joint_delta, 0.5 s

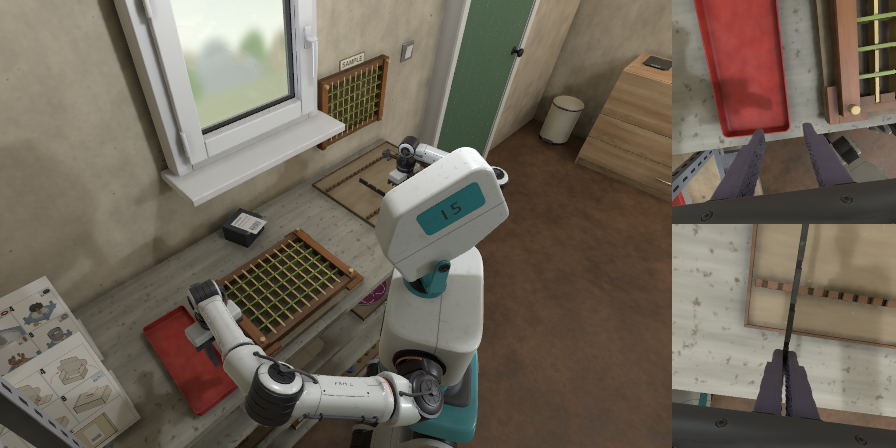R joints 79 124 -74 110 -82 95 17, 185 -595 123, 1 -1 -100, -50 -87 1, 5. L joints 121 26 -124 78 -59 79 10, 540 185 148, 0 0 -100, -50 -86 0, 50. Torso joints 314. Base. Camera 136 623 1147, 17 -70 -69, -96 -26 2

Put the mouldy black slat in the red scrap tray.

R504515497527511500513495 L500500500500499499500500 B500500500
